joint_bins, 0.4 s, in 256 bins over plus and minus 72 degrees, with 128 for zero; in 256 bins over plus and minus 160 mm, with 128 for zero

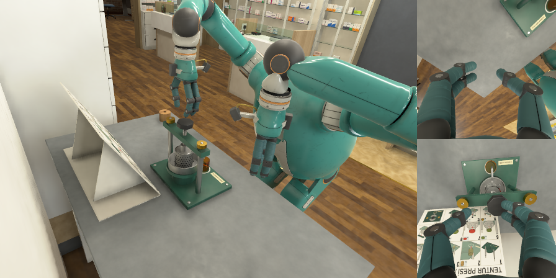R joints 158 45 -109 86 -47 81 142, 491 -14 267, 1 1 -100, -16 99 1, 53, tips 0 -36 145, 12 34 146, -12 35 147. L joints 130 93 -75 113 -65 102 -78, 429 290 249, 0 0 -100, -64 -76 0, 35, tips 0 26 145, 12 -25 146, -12 -25 146. Torso joints 376. Base. Camera 772 640 590, -43 -74 -52, -89 46 8

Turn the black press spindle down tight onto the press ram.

122 159 137 146 116 139 132 118 128 128 128 128 128 128 128 129 128 128 128 128 128 128 128 128 70 128 128 128 128 128 128 128 128 128 128 128 128 128
